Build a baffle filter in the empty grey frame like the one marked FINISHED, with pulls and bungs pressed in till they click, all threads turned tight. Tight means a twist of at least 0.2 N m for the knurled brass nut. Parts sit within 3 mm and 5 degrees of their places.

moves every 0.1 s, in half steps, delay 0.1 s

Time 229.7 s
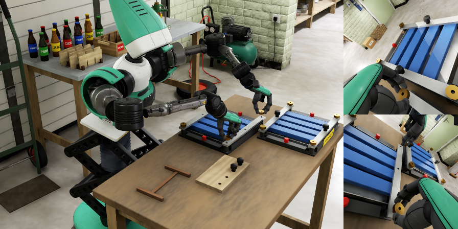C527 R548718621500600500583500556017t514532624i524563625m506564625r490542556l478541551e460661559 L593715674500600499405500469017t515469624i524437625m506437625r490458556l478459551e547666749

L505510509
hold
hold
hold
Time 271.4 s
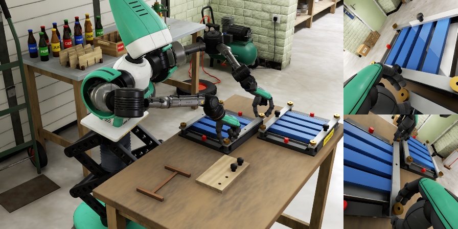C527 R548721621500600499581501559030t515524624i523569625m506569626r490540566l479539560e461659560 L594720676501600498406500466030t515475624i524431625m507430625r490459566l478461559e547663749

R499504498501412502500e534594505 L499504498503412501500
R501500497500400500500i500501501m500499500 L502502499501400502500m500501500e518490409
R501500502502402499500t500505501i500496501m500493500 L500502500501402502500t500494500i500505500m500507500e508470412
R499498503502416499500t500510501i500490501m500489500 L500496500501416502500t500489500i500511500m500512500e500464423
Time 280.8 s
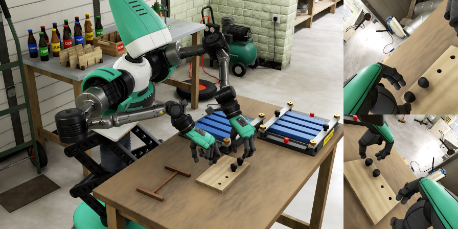C527 R521710567500600500598500480035t515522625i524572625m507571625r490540566l479539560e415668553 L558719594500600500435500576034t515478624i524429625m506429626r490460566l479461559e542650696

hold
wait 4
L501498502
hold
hold
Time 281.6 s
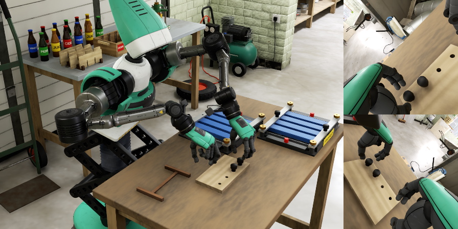C527 R521710567500600500598500480035t515522625i524572625m507571625r490540566l479539560e415668553 L558720594500600500435500576034t515478624i524429625m506429626r490460566l479461559e543650696

L500500500
L500508500
L500516500
L500522500
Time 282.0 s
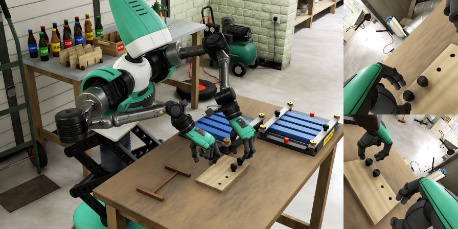C527 R521710567500600500598500480035t515522625i524572625m507571625r490540566l479539560e415668553 L558721594500600500435500576034t515478624i524429625m506429626r490460566l479461559e543651696

L500524500t500498501i500501501m500503500e498504492
L500520500t500493501i500507501m500509500
L500512500t500489500i500511500m500506500
L498508501t500494500i500507500m500506500
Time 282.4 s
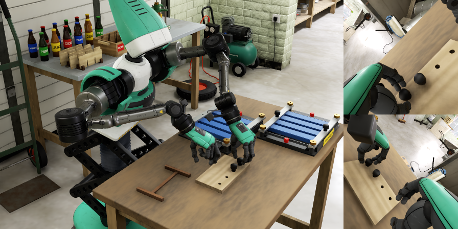C527 R521710567500600500598500480035t515522625i524572625m507571625r490540566l479539560e415668553 L558726594500600500435500576025t515474625i524433626m506434626r490460566l479461559e543652695

L500502500m500504500
Lt501490497i499506498m500505498r500500499l500500499
Lt502478492i498512496m499509495r500500497l500500497
Lt502478492m499509495
L500498500t502480493r500500497l501499497
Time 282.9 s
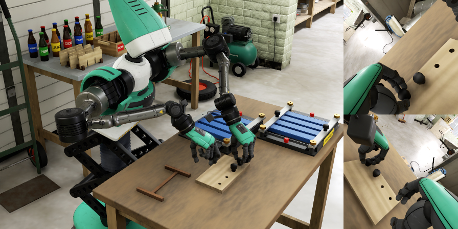C527 R521710567500600500598500480035t515522625i524572625m507571625r490540566l479539560e415668553 L558726594500600500435500576017t515470624i524438626m506438625r490460564l479461558e543652695

L500488500r500500497
L501476502l501499498
L502454508r500500497l500500498
R501500502 L503436519500498500500
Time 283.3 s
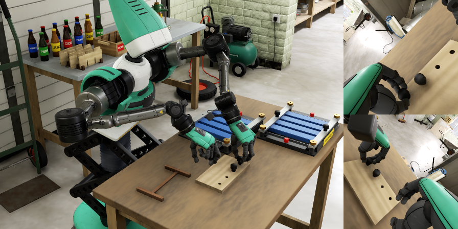C527 R521710567500600500598500480035t515522625i524572625m507571625r490540566l479539560e415668553 L559723594500600500435500576017t515469624i524437626m506438625r491460561l479460555e543651696

R510502506 L513440550i498511496m500508497r499499497l500500498e505462552
R523506513 L517458579500498500500
R543510527 L523480596t502480493i498512496m500509496l500499498
R563514539 L526494601501498502500t502477491i498513495m500511495r500499499
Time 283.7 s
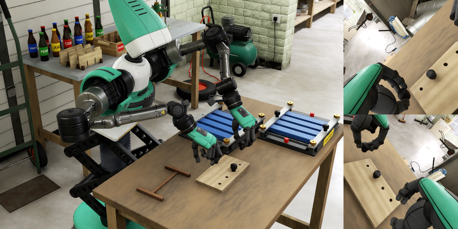C527 R523711568500600500598500480035t515522625i524572625m507571625r490540566l479539560e417667553 L561713604501600499434501575017t515469624i524437626m506437625r490459558l479460553e544645706

R580520549e592470499 L525500604501498502500t503474490i497515495m499512495l500499499e506494598
R588522551500500500500 L525500604t503473489i497515494r500499499e499496598
R581522548 L524500602502498499500r500499499e495504598
R567526542 L523502601r500499499e491512595
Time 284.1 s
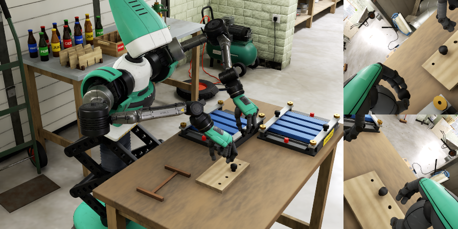C527 R540715577500600500598500480035t515522625i524572625m507571625r490540566l479539560e436662553 L566712626500600499433501574016t515469624i524438625m505438625r490458557l478458551e546644728

R543524527 L520504591501498502500e487516583
R521520514 L517506575501498502500
R506514503 L510514549t503477491i498514495m501511495
L506514524t502480493i498513496m501510496r500499500
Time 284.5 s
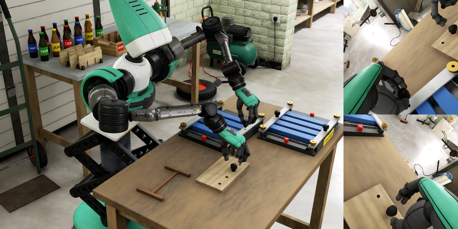C527 R550720584499600500598501480035t515522625i524572625m507571625r490540566l479539560e449661555 L570713645500600499432501573016t515469624i524437625m505438625r490458556l478458551e543647747

L502510508t502482494i498511496m500508496
L499504503
hold
hold
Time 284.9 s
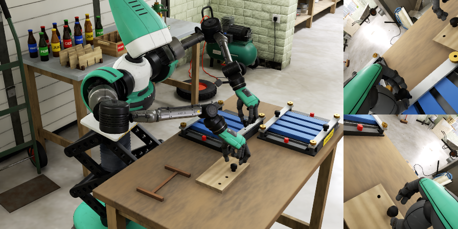C527 R550721583500600500598500480035t515522625i524572625m507571625r490540566l479539560e449662555 L571715649500600500432500573017t515469624i524437625m506438625r490457556l478458551e543648750

R498506501498500501500 L500504500498498501500
R499514498 L500508500
R500522500 L500510500498500501500
R500524500t500504500i500497500m499497500 L500510500
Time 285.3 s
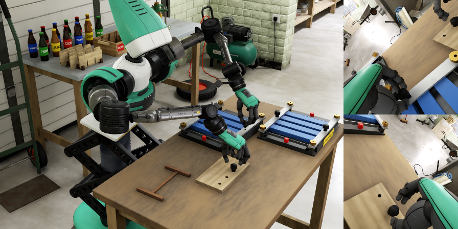C527 R550722583499600499598501480035t515522625i524572625m507571625r490540566l479539560e449662555 L571716649500600499431501573017t515469624i524437625m506438624r490457556l478458551e543649750

R498520501t500507500i500491500m499491500 L500510500
R498514501i500489500m500492500 L500510500
Rt500506500i500494500m500494500
R500502500t500503500i500499500m500499500 L500502500
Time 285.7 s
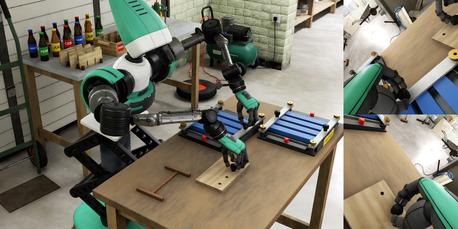C527 R550727583499600500598500480021t515528625i524563626m506564626r490540566l479539560e450664555 L571718649499600498432501573017t515469624i524437625m506438624r490457556l478458551e543650750

Rt501511497i499495498m500495498r500500499l500500499
Rt502522492i498489496m500490495r500500497l500500497
Rt503529488i498485494m499486493l501500497
Rr500500497
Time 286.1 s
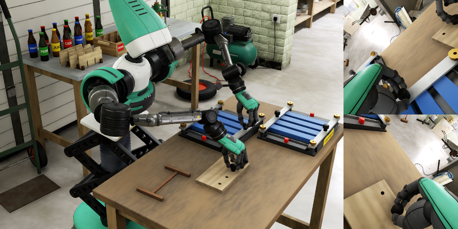C527 R550727583499600500598500480018t515530624i524562625m506563625r490540565l479539558e450664555 L571718649500600498432501573017t515469624i524437625m506438624r490457556l478458551e543650750

Rt503528489i497484495m499485494r500500497l501501497
hold
Rm500486494r500500497l500500498
Ri498484494r500501497l500500498
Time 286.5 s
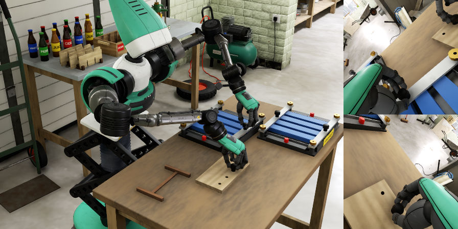C527 R550727583499600500598500480016t515531624i523562626m505562625r490540561l479540555e450664555 L571718649500600498432501573017t515469624i524437625m506438624r490457556l478458551e543650750

Lt503479493i498513496m500509497
L498506501t503477492m500510497
Rr500501498l500501499 L498512501i498514495m500510496
L498516501t503475491i498515495m500511496
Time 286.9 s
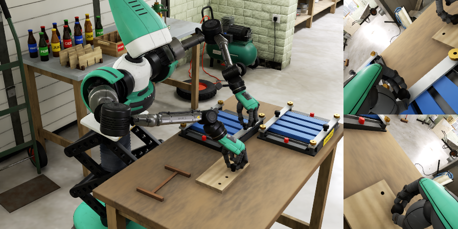C527 R550727583499600500598500480016t515531624i524562626m506562625r490541558l479540553e450664555 L571719649500600498432501573017t515469624i524438625m506438625r490457556l478458551e543650750

L498522501t504472488i497516494m500513494
Rt504527489i497485494m500487494r499501499l500501499 L498528501t504468486i497517493m499514494
L499532503t504467485m499516493
L499532503m499515493
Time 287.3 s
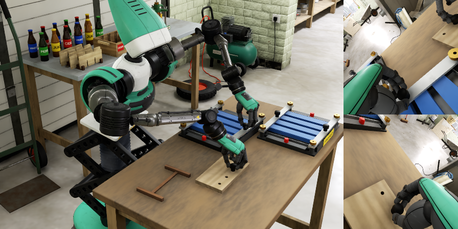C527 R550727584500600499598500480016t515531624i524562625m506562625r490542557l478541552e450664555 L571719648501600497432502573016t515469624i523438625m506438624r490457556l478458551e544651750

L499532503i497517494
Rt503528488r500501499 Le503504494
L499530503
L499522503
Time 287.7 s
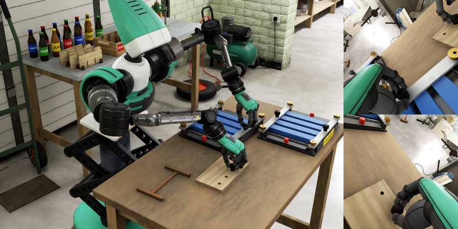C527 R550727584500600499598500480016t515531624i524562625m507562625r490543556l478541551e450664555 L571719648501600497432503573016t514469623i523438625m506438624r490457556l478458551e544651750

L499516503
L501516502
hold
L499516503
hold
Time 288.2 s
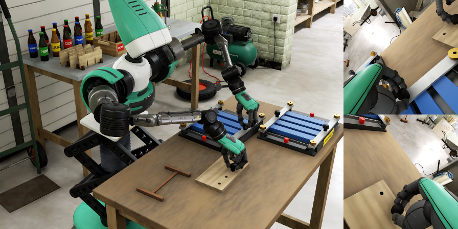C527 R550727584500600499598500480016t515531624i524562625m507562625r490543556l478541551e450664555 L571719648500600498432502573016t515469623i523438625m506438624r490457556l478458551e544651750

hold
L499508503
L499502503
L500498500
L500494500
